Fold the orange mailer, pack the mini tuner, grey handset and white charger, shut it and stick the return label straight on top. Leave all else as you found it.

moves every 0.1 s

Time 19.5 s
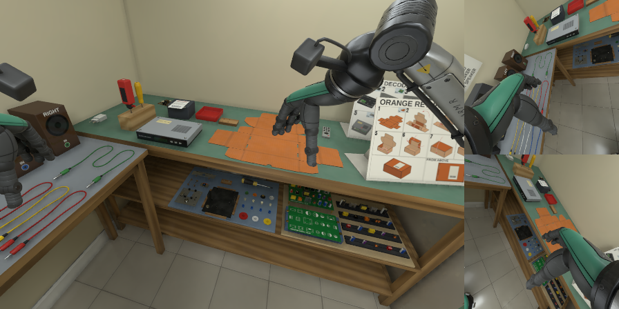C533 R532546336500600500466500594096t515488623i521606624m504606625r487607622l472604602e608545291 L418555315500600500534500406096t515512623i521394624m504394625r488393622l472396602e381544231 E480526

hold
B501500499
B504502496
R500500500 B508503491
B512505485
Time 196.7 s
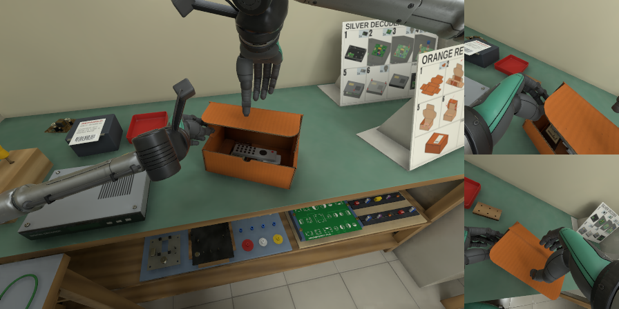C544 R507552345498599490519510598061t515509624i521585625m504585625r487585622l472587609e579513286 L481574353557558559572500430004t518467624i525446625m504450623r488452621l473449609e395561277 E507534

R502510495500508500500 Lt499502500i501497500m499496501r500496500l500496500
R502508496500507500500 Lt499507500i500488500m500488501r500490500l500487500
Ri500499500 Lt498512500i498484500m500487501r500479501l499484500
Lt498516500i497482500m500484501r500476501l500483500
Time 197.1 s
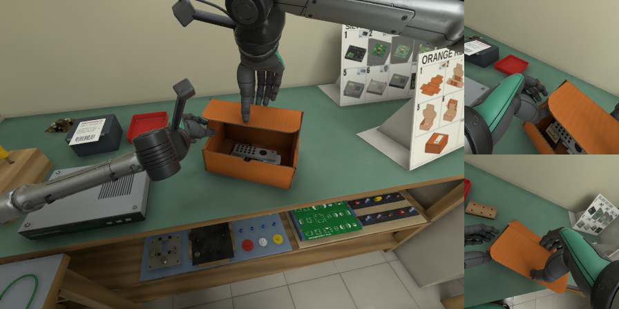C544 R508554344497600491526510596061t515509624i521585625m504585625r487585622l472587609e579514286 L481574353557558559572500430021t517474625i526435625m504439624r488441621l472437609e395561277 E507534

Lt499510500m500485501l500489500
Rm500499501 Lt499504500i497494500r499491500l500489500
hold
Ri500499500
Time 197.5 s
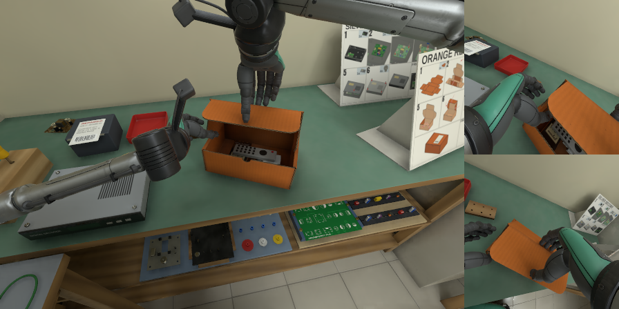C544 R508554344497600490526510596061t515509624i521585625m504585626r487585622l472587609e579514286 L481574353557558559572500430044t515483625i522424625m504424625r487423622l472421610e395561277 E507534

Li499500500
L498498496499503502500
L493494486496511506500
R500501499502500499500i500499500 L485489480493518510500
R500503500509501497500 L473486482491519513500
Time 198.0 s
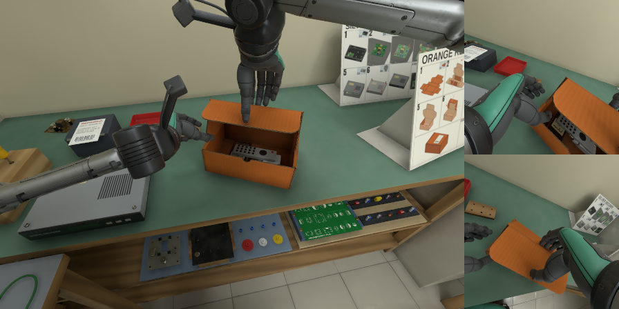C544 R508554344498600491526509596061t515509624i521584625m504584626r487585622l472587609e579514286 L479572348559565548562501422044t515483625i521424625m504424625r487423622l472421610e389555272 E507534

R501506501515501495500e504495497 L463484490491517515500
R501510503519501495500 L453483498493513517500
R502514505518500495500 L446481503497509519500
R502522508513500496500i500501500m500501499 L443482505502504520500
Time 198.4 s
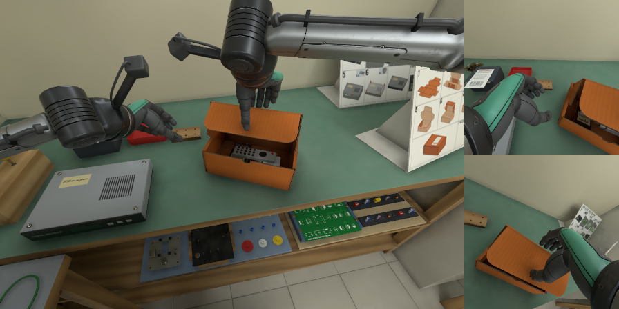C544 R508559347504599514527485595061t515508624i521584625m504584626r487585622l472587609e581514286 L460567346550581531546505411044t515483625i521424625m504424625r487423622l472421610e378541261 E507534

R502525508511500497500t500502500 L443483505506501520500
R501527502513501496500t500502501 L443487503509500520500
R499526495516501495500t500503501 L442491501510499520500
R498524491518500494500e490507505 L441496499510499520500
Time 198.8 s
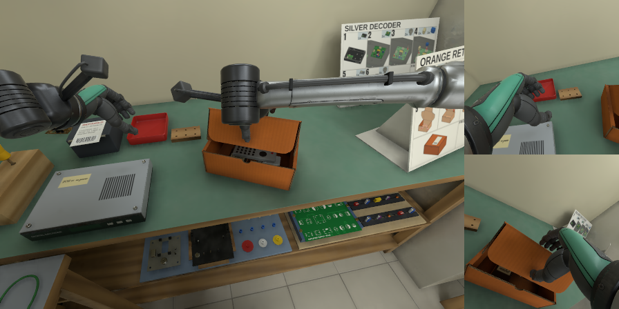C544 R509569348509594532526467591062t515508625i521585625m504585625r487585622l472587609e580518287 L436562348526588540541527413044t515483625i521424625m504424625r487423622l472421610e373529246 E507534

R497524490519500494500e487507506 L441500499510499520500
R498526492519500494500e485510507 L441504499510499520500e500477463
R498523493516500495500t501500500i500499500 L442507499510499520500e502482468
R499514497510500497500t501503500i500497500m500499500r500495500l500495500 L443511500510499520500
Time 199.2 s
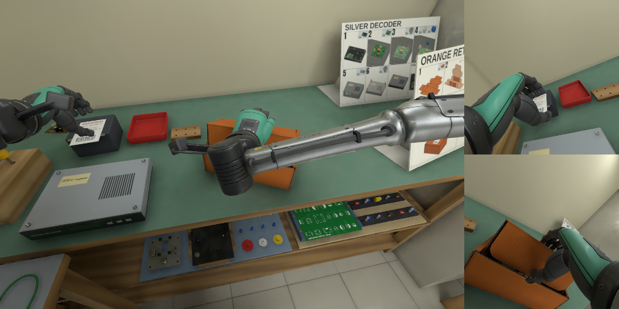C544 R508577344515583554522444580061t515509625i521585625m504585625r487585622l472587609e575521289 L411562347501585552531549419044t515483625i521424625m504424625r487423622l472421610e373519231 E507534

Rt501506499i500495500m500498500 L448517504512499518500
Ri500496500 L459527511515498515500
R500501501t501507500i500496500m500498500r500499500l500498500 L474530514515499510500
Rt501508500i500495500m500497500l500498500 L489519510510500506500
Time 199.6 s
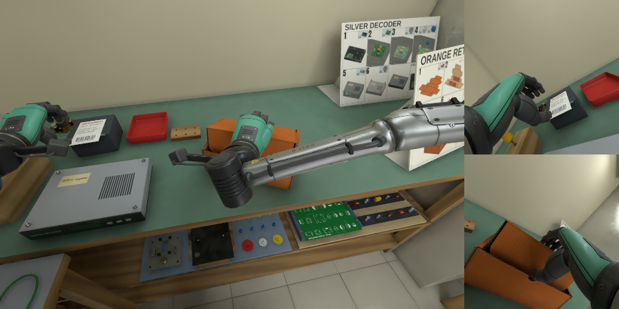C544 R508578344516581557522441578060t515509624i521584625m504584625r487582622l472582609e574522290 L394570350484575564521566428044t515483625i521424625m504424625r487423622l472421610e372521230 E507534

Rt501507500l500498500 L497505504
Rt501504500i500496500m500498500
Rt501503500i500497500
Rt501502500i500498500
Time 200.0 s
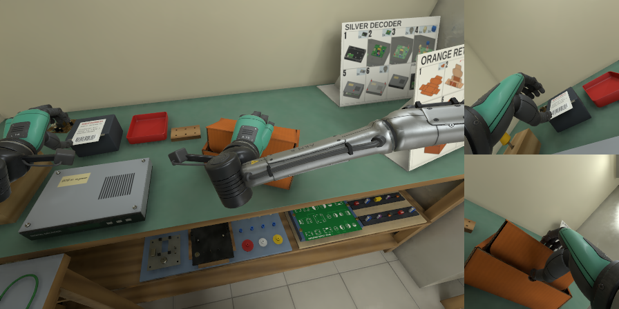C544 R508578344516581557522441578059t515509624i521583625m504584625r487582622l472580609e574522290 L392572351482570569518571432044t515483625i521424625m504424625r487423622l472421610e372522231 E507534

Rm500499500
Rt501502500
Rt501502500i500498500 L501500501
hold
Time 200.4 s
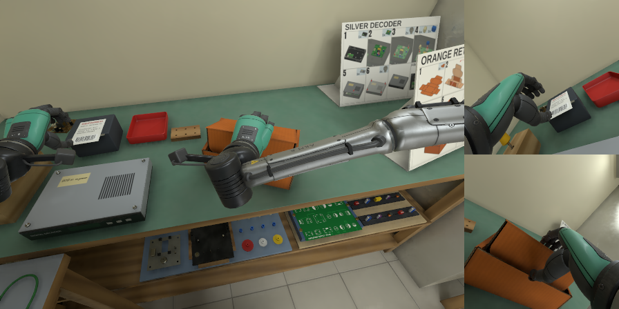C544 R508578344516581557522441578060t515508624i521583625m504584625r487582622l472580609e574522290 L392572351482570569518571432044t515483625i521424625m504424625r487423622l472421610e372522231 E507534

Rt500502500
hold
hold
R500499500492500502500t500501500i500499500
R500498500484500505500i500499500m500499500r500500499
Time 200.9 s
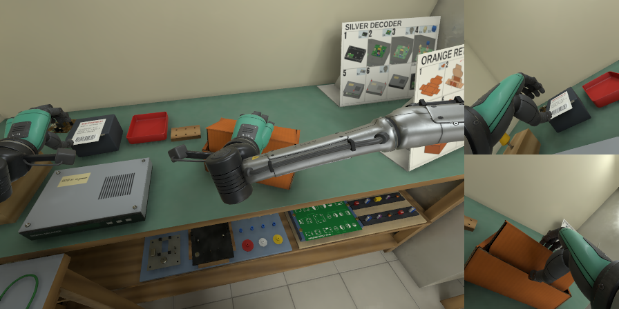C544 R508578344515585551523447581063t514506624i521584625m504584625r487582622l472580609e575522290 L392573352482570569518571432044t515483625i521424625m504424625r487423622l472421610e372522231 E507534

R500497500480500506500t501500500i500501500m500501500r500501500l500501500 L500499500
R500499499480500506500t501500500i500501500m500502500r500502500l500502500e510497496
R498504495482500506500t500497500i500502500m500503500r500503501l500503500
R497510492485500505500t500497500i500503500m500502500r500503500l500503500
